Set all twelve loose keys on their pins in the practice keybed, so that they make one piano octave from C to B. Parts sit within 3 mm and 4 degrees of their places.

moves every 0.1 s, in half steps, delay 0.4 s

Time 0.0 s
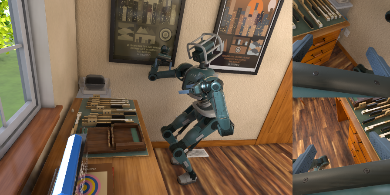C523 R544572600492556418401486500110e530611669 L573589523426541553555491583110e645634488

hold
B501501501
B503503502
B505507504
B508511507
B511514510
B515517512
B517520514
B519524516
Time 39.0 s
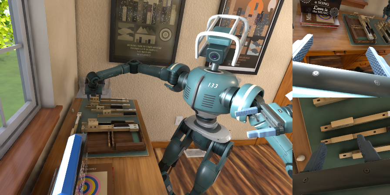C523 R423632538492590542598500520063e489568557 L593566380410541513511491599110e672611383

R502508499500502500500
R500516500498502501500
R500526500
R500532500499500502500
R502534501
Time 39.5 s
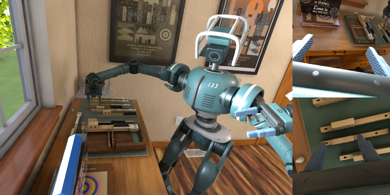C523 R423633539491590543598500520063e489568556 L593566380410541513511491599110e672611383

R500530500
R500520500
R500512500
hold
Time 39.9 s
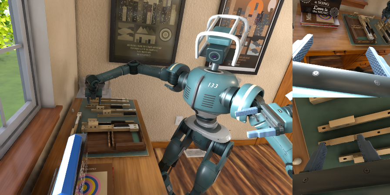C523 R423638539491590542598501519063e488569556 L593566380410541513511491599110e672611383

hold
R500500500500500500477
hold
hold
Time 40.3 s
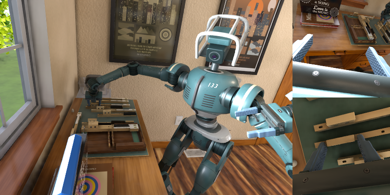C523 R423642539491590542598501519063e488570555 L593566380410541513511491599110e672611383

hold
hold
hold
hold
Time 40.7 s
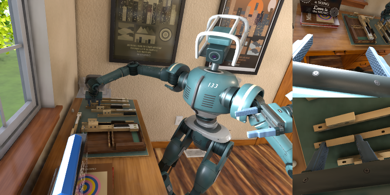C523 R423643539491590542598501519052e488570555 L593566380410541513511491599110e672611383

hold
R500486500
R500468500
R499442496
R501422489
R507410471
R512414451
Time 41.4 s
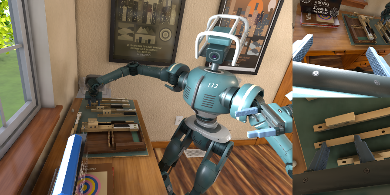C523 R423642539491590542598501519051e488570556 L593566380410541513511491599110e672611383

R519436426
R524460406502498499500e480484458
R527482395e477484448
R528494391
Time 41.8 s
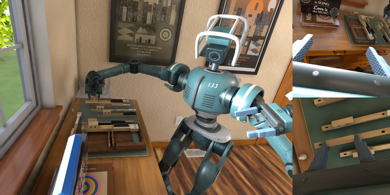C523 R424627536491591541598501519051e489567557 L593566380410541513511491599110e672611383

R530500388
R529502386500498500500
R530502388
R530500388
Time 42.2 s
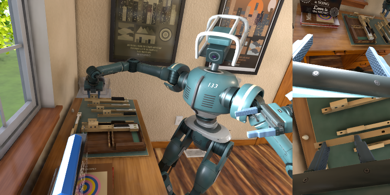C523 R428617519490590542598501520051e485564550 L593566380410541513511491599110e672611383

R530500388
R530500388500498500500
R528500391
R527500393500498500500
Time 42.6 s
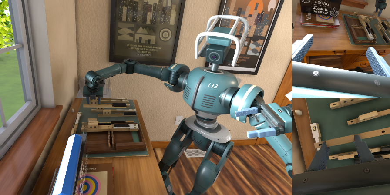C523 R434617495490590542598502521051e481563535 L593566380410541513511491599110e672611382

R526506404
R521512419
R514514444500498500500
R509510464
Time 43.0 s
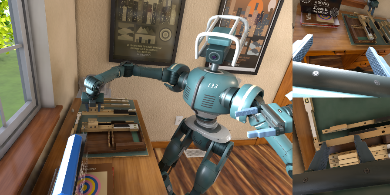C523 R440617472489590542598501521051e479564516 L593566380410541513511491599110e672611382

R504506484
hold
hold
hold
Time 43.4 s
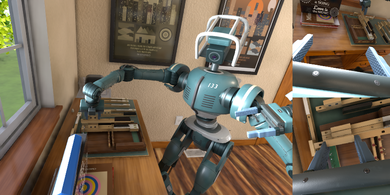C523 R445619455489590543598501522051e481565500 L593566380410541513511491599110e672611382

hold
R499506502
R499512502
R499518504
R499522502
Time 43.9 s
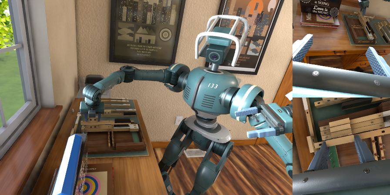C523 R445620453489590542597501523051e482566498 L593566380410541513511491599110e672611382

R499522502
R501520502
R500518500
R500518500
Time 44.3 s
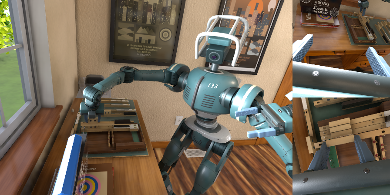C523 R445622453489590542597501523051e482567499 L593566380410541513511491599110e672611382

R500522500
R502524499
R502526499
R500522500
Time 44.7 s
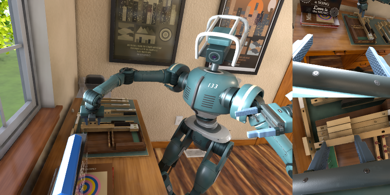C523 R445627454489590542597501523051e482569499 L593566380410541513511491599110e672611382

R500518500
R500512500
hold
hold
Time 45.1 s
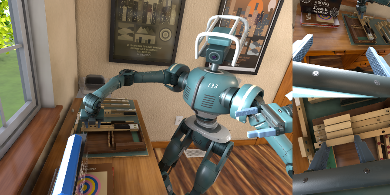C523 R445632454489590543597501522051e482571498 L593566380410541513511491599110e672611382

hold
R500500500500500500512
hold
hold
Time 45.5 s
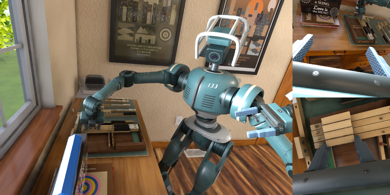C523 R445634454489590543597501523051e482573498 L593566380410541513511491599110e672611382

hold
hold
hold
R500488500
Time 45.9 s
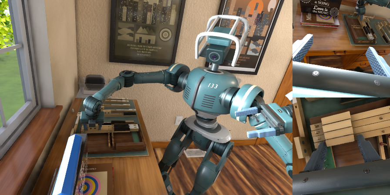C523 R445634454489590543597501523063e482573498 L593566380410541513511491599110e672611382

R500476500
R498460509
R495454520
R490464540e489472542
R487482559
R481494582
R477500598501502498500
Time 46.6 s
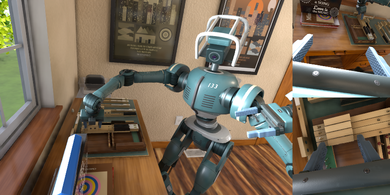C523 R445630454489590543597501523063e482571499 L593566380410541513511491599110e672611382

R475500606
R475500606
R475500606
R475500606
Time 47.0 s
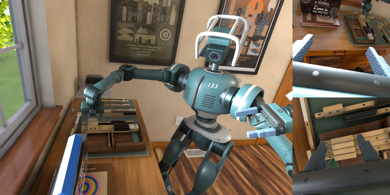C523 R442625466489590542597501523063e479567511 L593566380410541513511491599110e672611383

R475500606500502500500
R475500606
R475500606
R475500606502502499500
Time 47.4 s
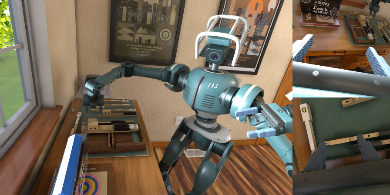C523 R437625488490590543598501522063e480566529 L593566380410541513511491599110e672611383

R475500606
R473500605
R475498606
R475498606
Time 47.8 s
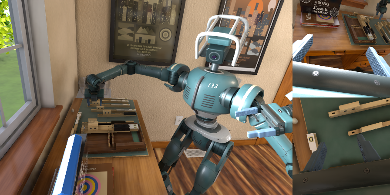C523 R432625510490590543598501521063e484566545 L593566380410541513511491599110e672611383

R475500606
R475502604502502499500
R476508600
R477516591
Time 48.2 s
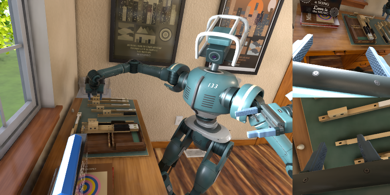C523 R426625532491590543598500520063e489567557 L593566380410541513511491599110e672611383

R483528573
R490536553
R493532529
R497520513
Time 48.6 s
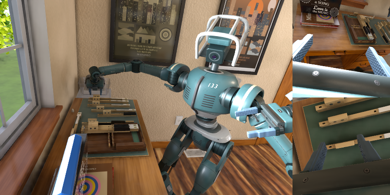C523 R421626554492589544598500519063e493568563 L593566380410541513511491599110e672611383

R499508502
R500504500
hold
hold
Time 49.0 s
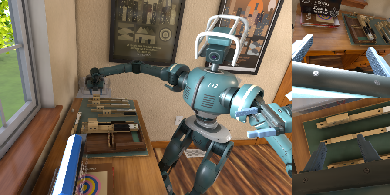C523 R419632566492589544598500519063e494569564 L593566380410541513511491599110e672611382

R500506500498500501500
R500514500
R500524500498500501500
R500532500
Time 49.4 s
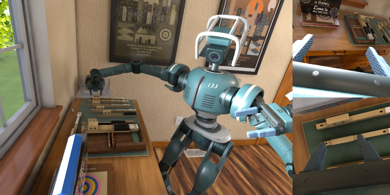C523 R419633566492589544598500519063e494569564 L593566380410541513511491599110e672611382

R501534502
R501528502e496500495
R500520500e496496495
R498510499
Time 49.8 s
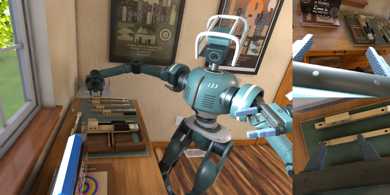C523 R419636566491590543598500519063e494570564 L593566380410541513511491599110e672611382

R499504498
hold
R501500502500500500477
hold
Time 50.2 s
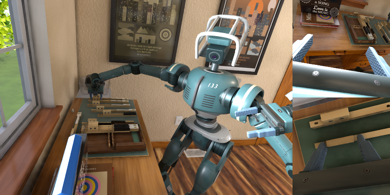C523 R419642567491590543598500519063e493570563 L593566380410541513511491599110e672611382

R500500500
hold
hold
hold
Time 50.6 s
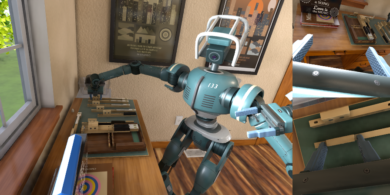C523 R419642566491590543598500519057e492570562 L593566380410541513511491599110e672611382

R500488500
R500472500
R501446498
R501424489
R506412476
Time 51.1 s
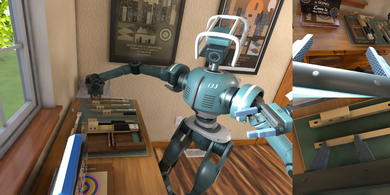C523 R419642566491590543598500519051e492570562 L593566380410541513511491599110e672611382

R509414456
R515432434
R520456414
R524478398
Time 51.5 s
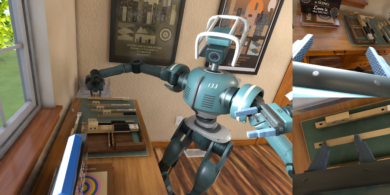C523 R419632566491590543598501519051e494568565 L593566380410541513511491599110e672611382

R526492391500498500500
R526500391
R526502391e475490455
R526502391
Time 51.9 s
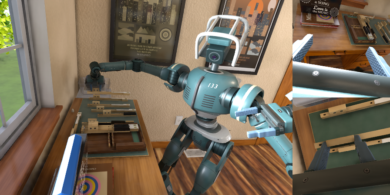C523 R422618553491590543598501519051e493566564 L593566380410541513511491599110e672611382

R526500391
R527502393502498499500
R526500391
R526500391
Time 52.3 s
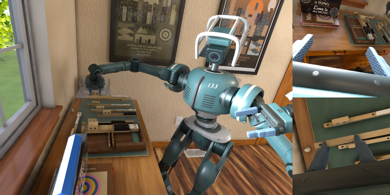C523 R427617531490590543598501520051e489565557 L593566380410541513511491599110e672611382

R526500391
R526500391
R526500391499498498500e486496412
R526500391e492496409
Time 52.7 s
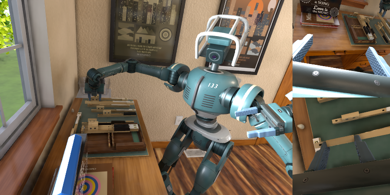C523 R432617508490589544598501521051e483564544 L593566380410541513511491599110e672611383

R524500392500498500500e497498405
R524500392e505498403
R525500394e511500404
R522506407500498500500
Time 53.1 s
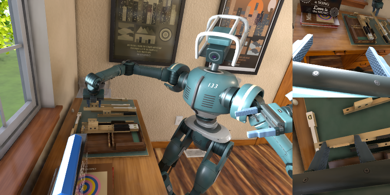C523 R438617485490589544598500521051e479564527 L593566380410541513511491599110e672611383

R519510424
R513514449
R508510467
R504506484
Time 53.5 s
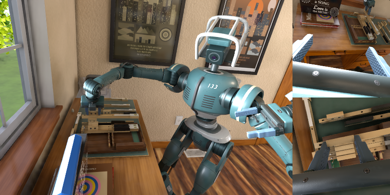C523 R443617463490589544598500522051e480564507 L593566380410541513511491599110e672611382

hold
hold
hold
hold
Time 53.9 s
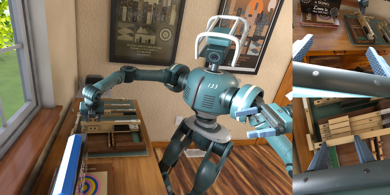C523 R446620451490589544597500523051e483565495 L593566380410541513511491599110e672611382

R499506502
R499512502
R499520502498500501500
R499522502
R499522502
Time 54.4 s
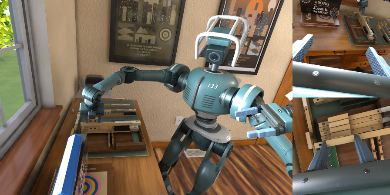C523 R446620450490589543597500523051e483566494 L593566380410541513511491599110e672611382

R501520502
R500518500
R500518500
R500520500
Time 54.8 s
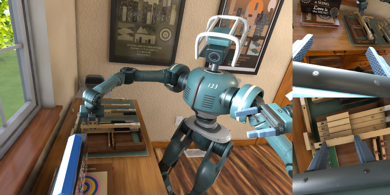C523 R446624451489590543597501523051e483567495 L593566380410541513511491599110e672611382

R502524499
R502526499
R500524500
R500518500
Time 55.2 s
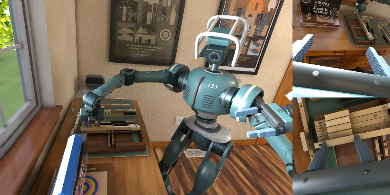C523 R446628451489590543597501523051e483569495 L593566380410541513511491599110e672611382

R500510500
R500506500
hold
hold
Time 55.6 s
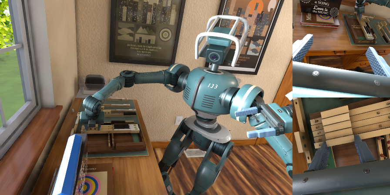C523 R446633451489590543597501523051e483572495 L593566380410541513511491599110e672611382

hold
R500500500500500500512
hold
hold
R500500500
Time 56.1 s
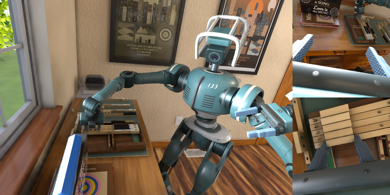C523 R446634451490590543597500523051e483572494 L593566380410541513511491599110e672611382

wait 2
R500490500
R501478502
R500462508
R500454516
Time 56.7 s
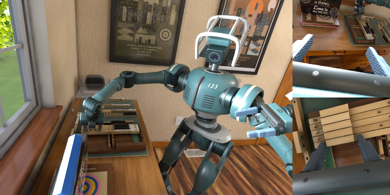C523 R446634451490590543597500523063e483573494 L593566380410541513511491599110e672611382

R503464534
R505482555498500499500
R505494578
R507498593498498499500
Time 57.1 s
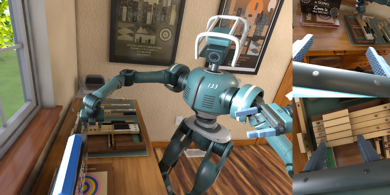C523 R446629452489590543597501523063e483570496 L593566380410541513511491599110e672611382

R509500601
R508500604
R508500604499500498500
R508500604
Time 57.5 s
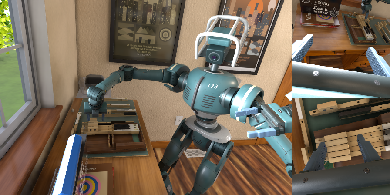C523 R447625464489590541597501523063e480567509 L593566380410541513511491599110e672611382

R508500606498498499500
R508502604
R507510595
R507520585499500498500
